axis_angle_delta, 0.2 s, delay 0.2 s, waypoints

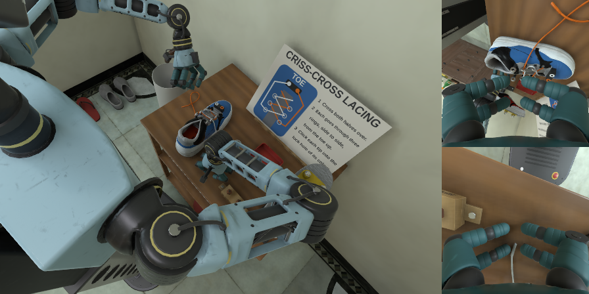R 338 -133 -3, -3 -1 -100, -18 98 0, 14, tips 19 -15 109, 19 15 109, -19 15 109, -19 -15 109. L 459 80 177, -31 -51 -80, 93 2 -37, 14, tips 19 15 109, 19 -15 109, -19 -15 109, -19 15 109. Base. Camera 87 -280 820, 38 21 -90, 63 -77 9

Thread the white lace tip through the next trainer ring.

right position: 0.1 -0.1 1.2; rotation: 0.15 0.21 0.97 7.2; thumb: 0.0 0.0 0.0; index: 0.0 0.0 0.0; middle: 0.0 -0.1 0.0; ring: 0.0 0.0 0.0
left position: 0.0 0.0 0.0; rotation: -0.40 -0.04 -0.92 0.4; gripper: 1.4; index: 0.0 0.0 0.0; middle: 0.0 0.0 0.0; ring: 0.0 0.0 0.0
base: 0.0 0.0 0.0
